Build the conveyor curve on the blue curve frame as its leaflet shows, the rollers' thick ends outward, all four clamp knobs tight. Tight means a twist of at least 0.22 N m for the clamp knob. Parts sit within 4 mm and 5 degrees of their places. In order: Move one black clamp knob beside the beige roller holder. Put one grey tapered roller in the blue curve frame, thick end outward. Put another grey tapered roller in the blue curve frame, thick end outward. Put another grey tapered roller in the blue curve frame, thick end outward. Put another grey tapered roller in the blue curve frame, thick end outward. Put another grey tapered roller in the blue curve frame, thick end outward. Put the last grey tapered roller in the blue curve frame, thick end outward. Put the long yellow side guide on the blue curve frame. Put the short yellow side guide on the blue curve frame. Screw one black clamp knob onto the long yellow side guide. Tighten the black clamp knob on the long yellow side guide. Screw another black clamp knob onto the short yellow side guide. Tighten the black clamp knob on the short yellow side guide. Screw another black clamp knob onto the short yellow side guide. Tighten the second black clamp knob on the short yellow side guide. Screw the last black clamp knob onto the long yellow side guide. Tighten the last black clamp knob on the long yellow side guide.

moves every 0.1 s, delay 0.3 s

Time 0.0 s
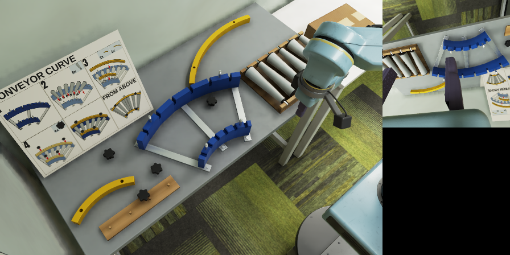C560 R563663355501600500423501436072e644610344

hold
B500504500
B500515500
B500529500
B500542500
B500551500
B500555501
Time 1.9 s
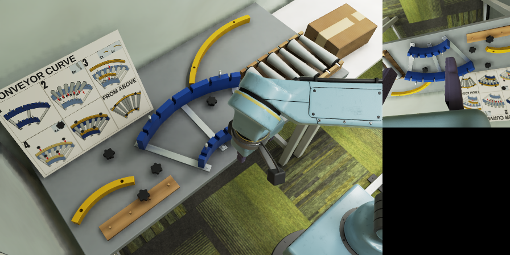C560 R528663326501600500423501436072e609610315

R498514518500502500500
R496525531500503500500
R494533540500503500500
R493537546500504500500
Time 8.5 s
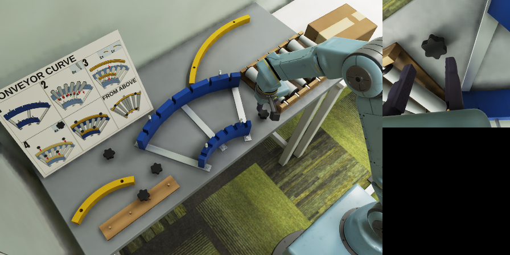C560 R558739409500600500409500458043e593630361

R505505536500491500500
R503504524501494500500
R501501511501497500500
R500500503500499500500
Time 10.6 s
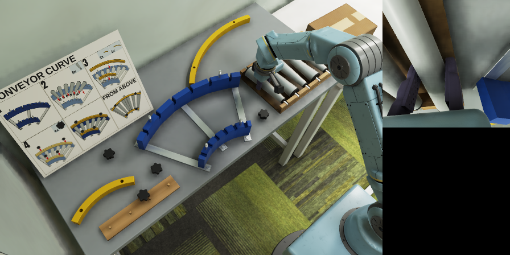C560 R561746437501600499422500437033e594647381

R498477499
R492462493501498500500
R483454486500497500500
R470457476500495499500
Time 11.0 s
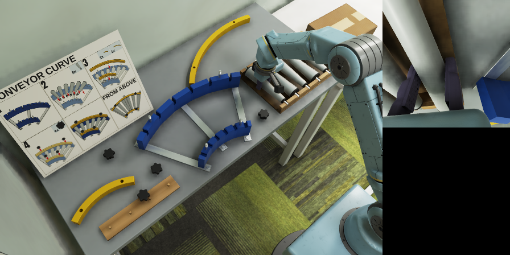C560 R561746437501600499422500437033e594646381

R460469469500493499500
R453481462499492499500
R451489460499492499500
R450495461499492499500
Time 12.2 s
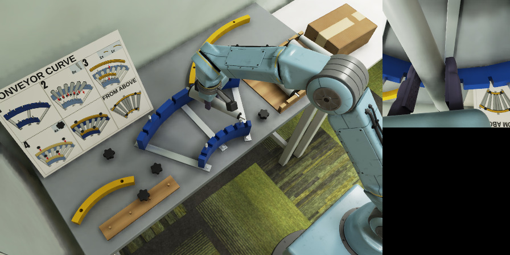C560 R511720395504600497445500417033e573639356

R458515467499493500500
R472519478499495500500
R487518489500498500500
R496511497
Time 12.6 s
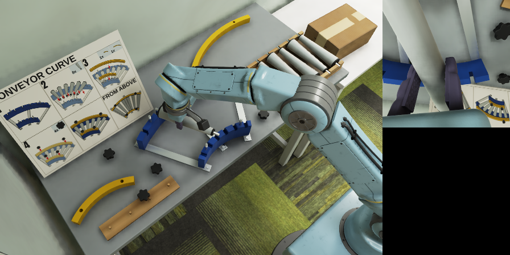C560 R490721378506600498456500410033e560647349

hold
hold
R501499500
R500501500
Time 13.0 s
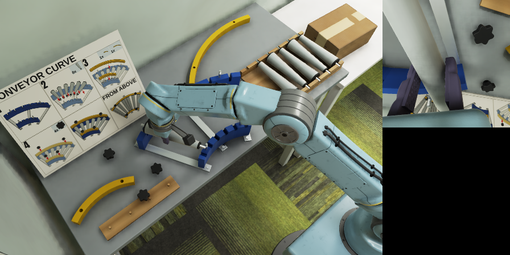C560 R482728371506600497460500408033e553654347

R501506500
R501513499
R501517499
R500519500
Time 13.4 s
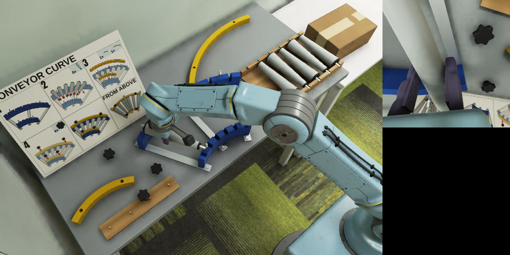C560 R482728371506600497460500408033e553654347

R500518500
R500516500
R500508500500500500500
hold
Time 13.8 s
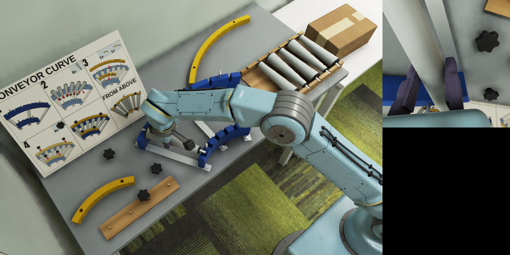C560 R482735371506600497460500408033e552656348

R500499500
hold
R500500500500500500510
R500500500500500500508
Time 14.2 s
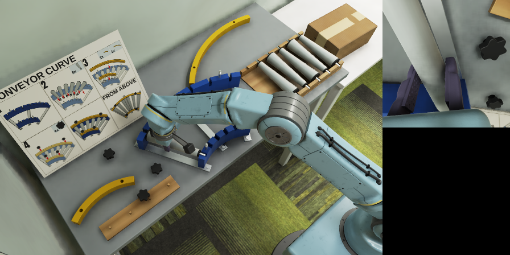C560 R482740371506600497460500408033e551658348

hold
hold
R500499500
R499491499
R499480498
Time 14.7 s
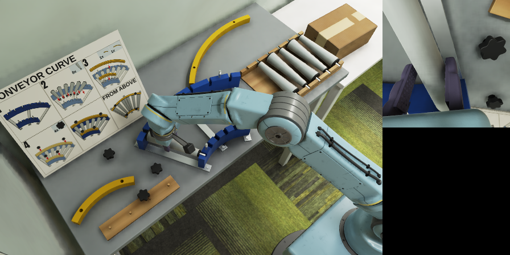C560 R482740371506600497460500408041e551658348

R501464496500500500503
R505453494
R512450486
R517456480
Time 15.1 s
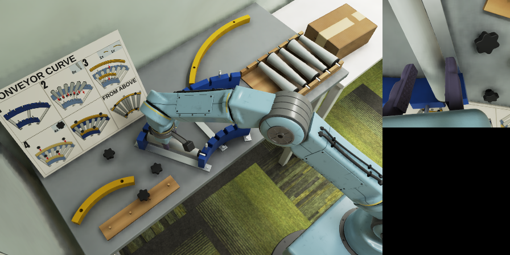C560 R482734370506600497460500408041e552656348

R516468481
R512481486
R506492492
hold
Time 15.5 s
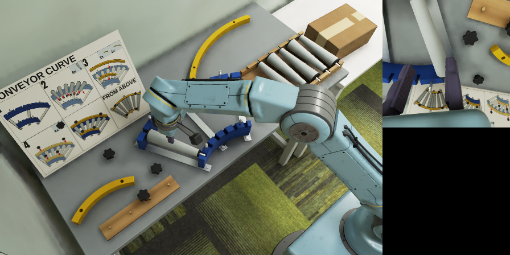C560 R488713364506600497460500408044e559644342

R500500500
hold
hold
hold
hold
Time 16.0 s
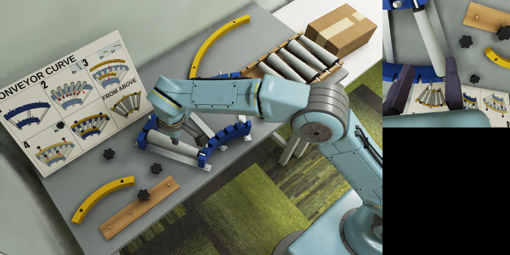C560 R490710361506600497460500408044e563639340

R500500501
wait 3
R508502506500501500497
R517505515500503500500
R528508526500505500500
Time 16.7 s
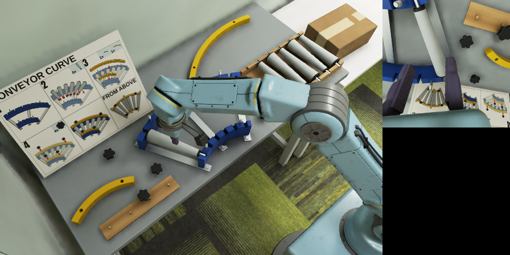C560 R490710361506600497460500408044e563639340

R537510533501506500500
R544511538501506501500
R545512541501507501500e526490519
R546513542501507500500
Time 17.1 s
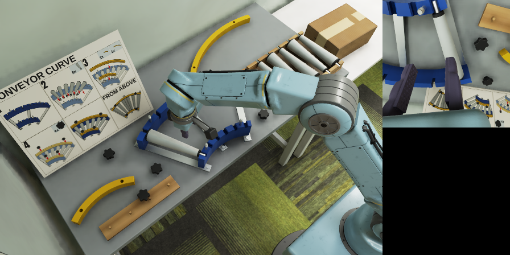C560 R499713370506600497455500411041e567637343

R546513542501507500500
R546513540501507501500
R546513541501507501500
R546512541500508500500
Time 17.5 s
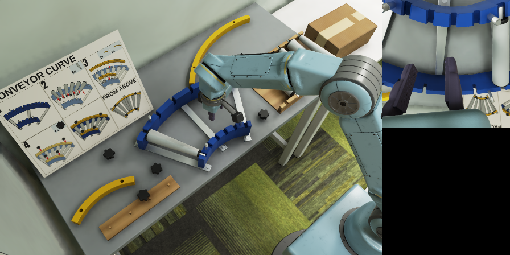C560 R519718388505600498446501416041e578632350

R545513541500507500500
R546514542501507501500
R546513541501507501500
R546513541501507500500
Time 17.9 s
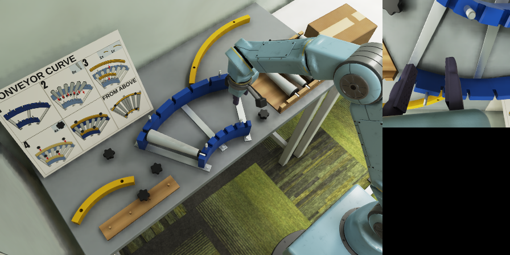C560 R538724407503600498437500422041e587631358

R546513541501508500500
R544512540501507501500
R540511536501506501500
R531509528500505500500
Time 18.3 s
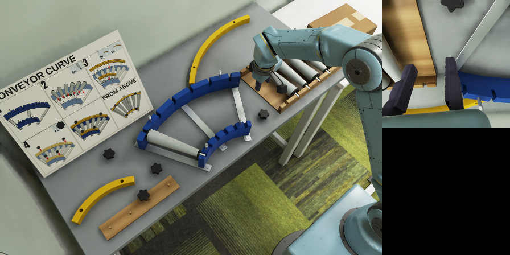C560 R558730426502600498429500430041e595634368

R520506518500503500500
R510503509
R503500503501501500500
hold
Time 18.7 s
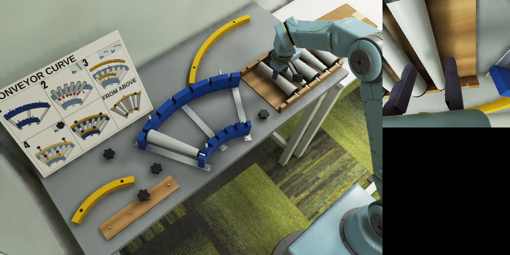C560 R573734439501600499423500436041e602639377

hold
R500506500
R500513500
R500519500
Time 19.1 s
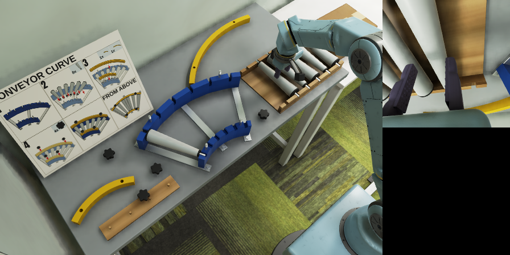C560 R575735441501600499423500437041e603640379

R500521499
R500519499
R500515500500500500460
R501508501
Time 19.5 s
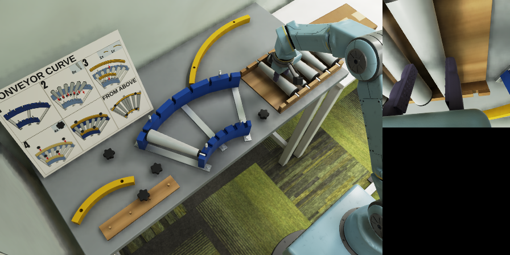C560 R575741441501600499423500437041e602642380

hold
R501500501
hold
hold
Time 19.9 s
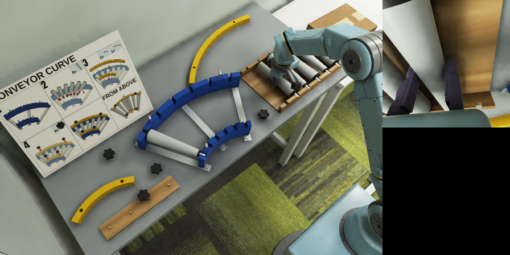C560 R575746441501600499423500437034e601645383

hold
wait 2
R500489500
R497478498500503500500
R485468491500514500500
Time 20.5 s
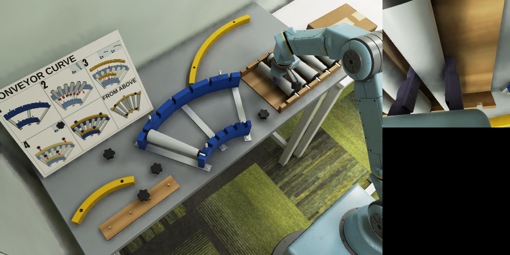C560 R575746442501600499423500437033e601645383

R472466484499527500500
R461471477499537499500
R457482474500542499500
R454490474500544499500
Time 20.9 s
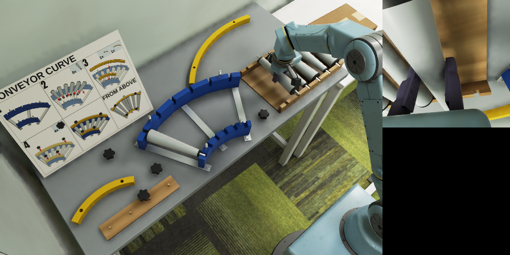C560 R574740441501600499420500440033e600641379

R454493473500545499500
R454495473500544499500
R454495473500544499500
R453495473500546498500
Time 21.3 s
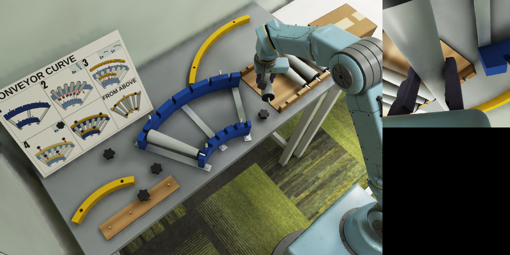C560 R555729429502600499400502503033e587637367

R452496473500546498500
R451496472500547499500
R453496473501547499500
R453496473501547498500
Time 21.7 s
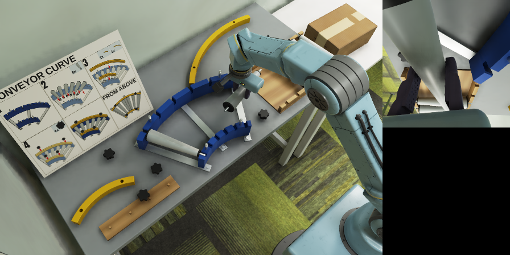C560 R535727416503600498426504567033e572639355

R451497471501547498500
R453499473501545498500
R457502475501542498500
R468506481501532499500
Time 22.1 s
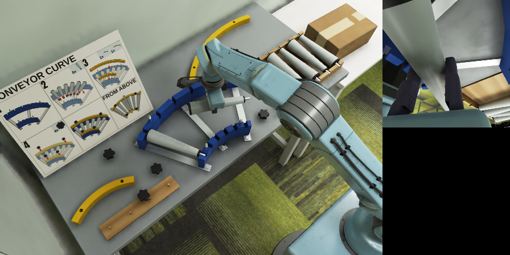C560 R514725404505600497489504599033e558647344

R481509488501520500500
R491507496501510500500
hold
R500500500
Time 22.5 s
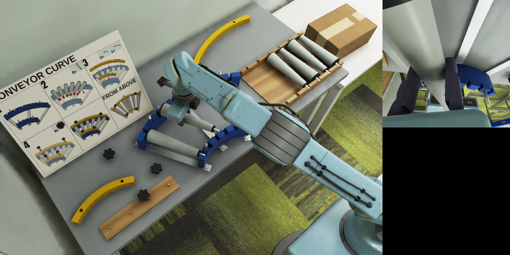C560 R495726392506600496549501587033e547657336

hold
hold
R501505501
R501512501
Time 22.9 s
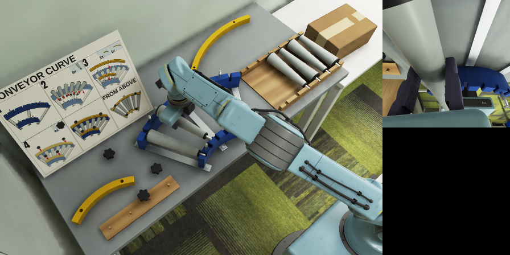C560 R493728391506600496556500583033e545660335

R501518500
R500519500500500501500
R500518500
R500517500
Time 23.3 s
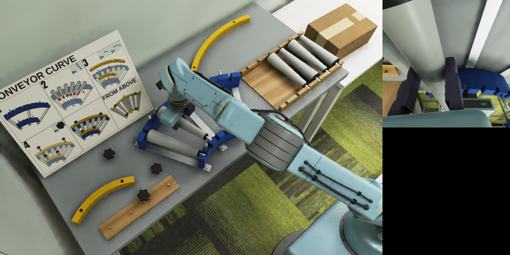C560 R493731391506600496556500583033e544661335

R500511500
hold
hold
hold
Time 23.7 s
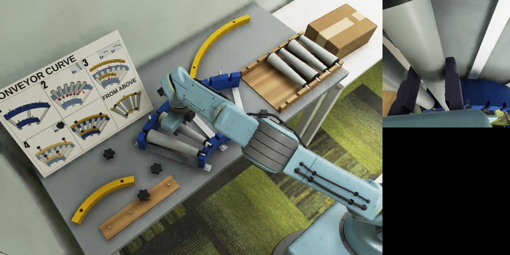C560 R493739391505600496556501583033e543664335

R500500500500500500510
R500500500500500500508
hold
hold
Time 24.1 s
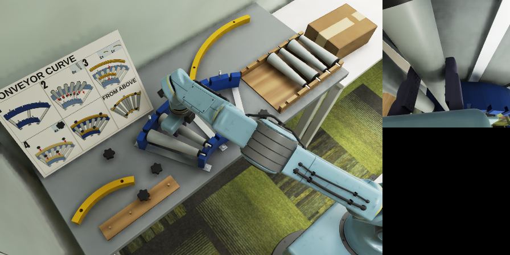C560 R493740391505600496556500583033e543664335

hold
R500494501
R501485502
R509476508500501500500
R520471515500502500500
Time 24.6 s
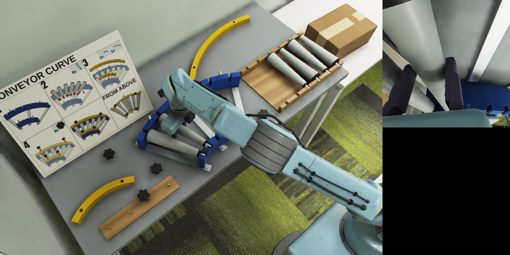C560 R493740391505600496556500583041e543664335

R534477524501503500500
R543491529501504500500
R549500534500504500500
R551502535500504501500
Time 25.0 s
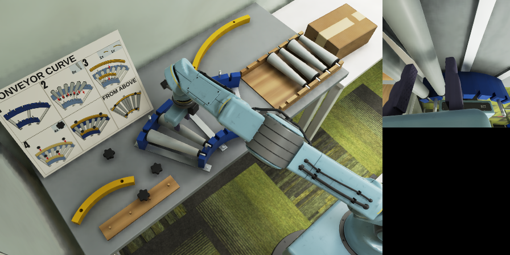C560 R496732394505600496557500582041e546659336

R551503534501504501500
R550504534501504500500
R550505534500505500500
R551505535500505500500
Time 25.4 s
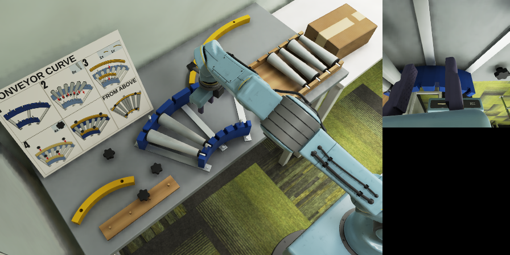C560 R518729409504600497562500578041e553652343

R551504535501504500500
R549505533501504500500
R550505534501505501500
R549504534500504501500
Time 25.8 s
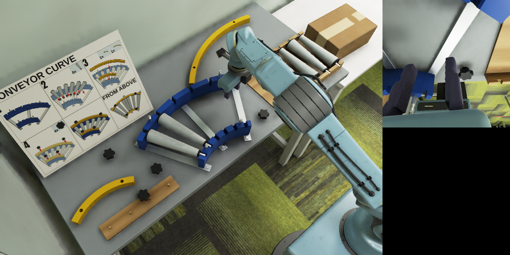C560 R537730423503600497567500575041e560650354

R550504535500504500500
R550505534501504500500
R549505533501504501500
R546504531501504501500
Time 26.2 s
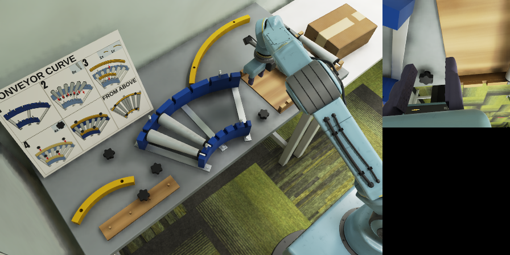C560 R561733441501600498572501570041e569651366

R537504525501503500500
R524502517500502500500
R513501509
hold
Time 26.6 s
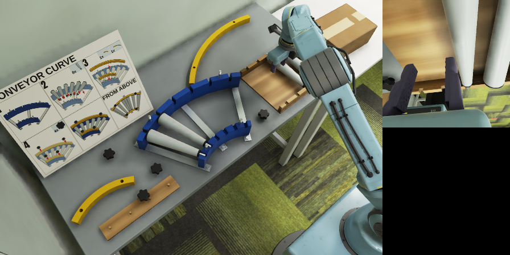C560 R580734454500600498576501565041e580656380

hold
hold
hold
R500505500
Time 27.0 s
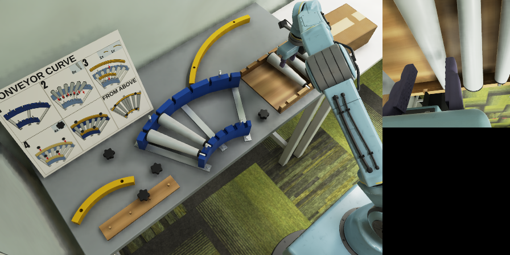C560 R589736461500600498577501564041e584658384

R500512500
R500518500
R500521500
R500519500
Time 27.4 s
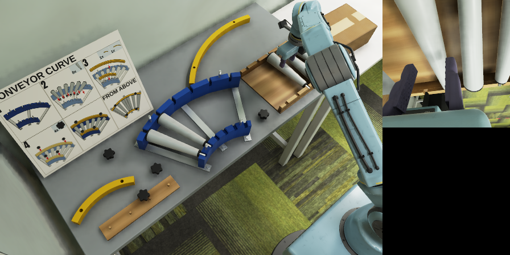C560 R589736461500600498577501564041e584658384

R499514500501500500460
R499507499
hold
R499501499
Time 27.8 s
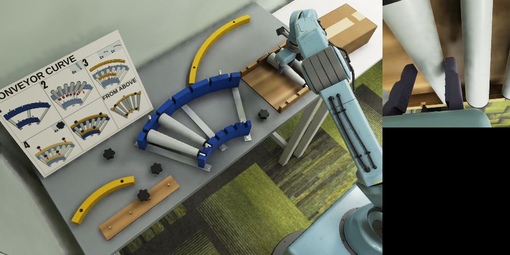C560 R589744461500600498577501563041e582662386

hold
hold
hold
R500492500
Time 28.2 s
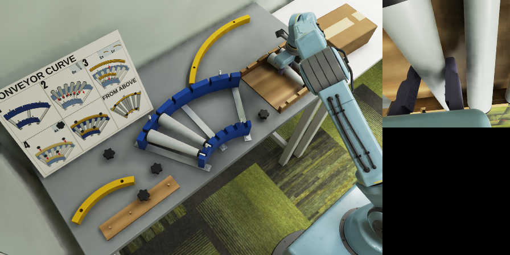C560 R589746460500600499577500563033e582663386

R499480499
R493464496
R485455491
R473456483499499500500
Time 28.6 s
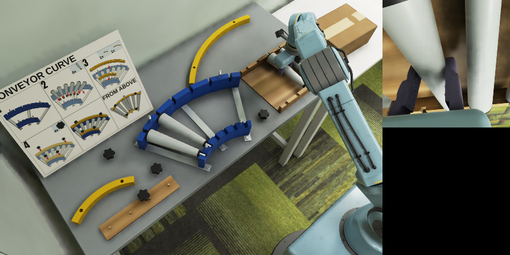C560 R589745460500600499577500564033e582662386

R463464476
R455475471499499499500
R451484468499499499500
R450489467499498499500
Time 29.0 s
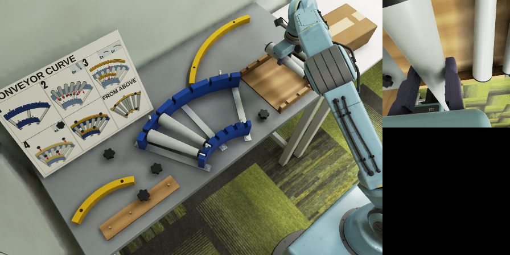C560 R582728456500600499577500564033e580653378

R450492467
R449493467499499500500
R449493467499498500500
R451493468499498499500
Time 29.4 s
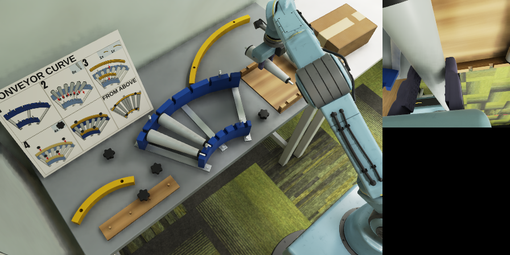C560 R562720442502600498575500566033e571647365

R449493467499498499500
R449494467
R449494467499498500500
R449498467
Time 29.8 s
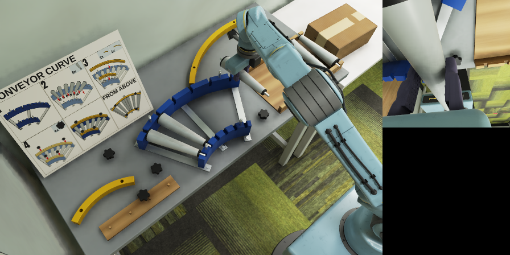C560 R540717427503600497574500567033e563646353

R451505468500498500500
R458518473
R467527478499499500500
R481528488
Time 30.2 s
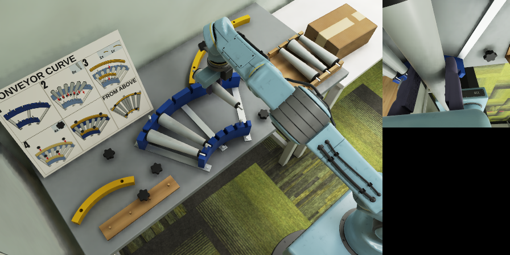C560 R520715414504600496572500569033e555649344

R492522495
R499512499
hold
hold
